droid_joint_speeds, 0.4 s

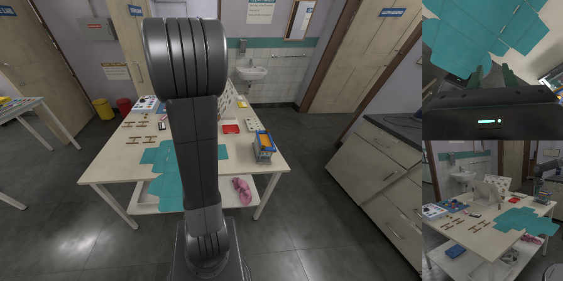R joints -9 17 93 0 69 -31, 468 0 231, 0 0 -100, 64 -77 0, 40. Torso joints 443. Base. Head -4 40. Camera -84 -7 674, 76 -5 -64, -7 -100 0

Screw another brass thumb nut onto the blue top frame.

[0.00, 0.00, 0.00, 0.00, 0.00, 0.00, 0.64, 0.000, -0.021, 0.121, -0.087, 0.00, 0.00]
